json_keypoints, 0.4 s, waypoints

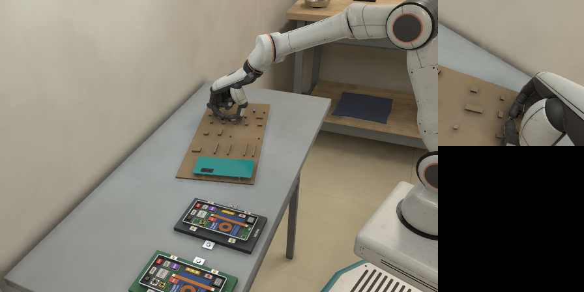R 715 81 6, -2 9 -100, 97 24 0, 0, tips 24 51 155, 26 81 157, 9 62 99, -14 58 88, -30 57 80. Base. Camera -74 927 706, 58 -58 -57, -74 -67 -5
{"arm": {"points": [717.4, 70.8, 125.4, 705.2, 78.7, 5.8, 724.7, 83.4, 5.8], "thumb": [24.0, 50.9, 155.2], "index": [25.6, 81.1, 156.9], "middle": [9.3, 62.2, 99.2], "ring": [-14.1, 57.5, 88.1], "little": [-30.5, 56.6, 79.7]}, "base": [0.0, 0.0, 0.000]}

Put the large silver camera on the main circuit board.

{"arm": {"points": [716.2, 72.2, 140.0, 704.1, 80.2, 20.5, 723.6, 84.7, 20.5], "thumb": [24.3, 54.5, 153.8], "index": [25.8, 78.0, 155.6], "middle": [9.3, 62.2, 96.8], "ring": [-14.1, 58.6, 85.6], "little": [-29.9, 56.9, 78.6]}, "base": [0.2, 0.2, 0.000]}
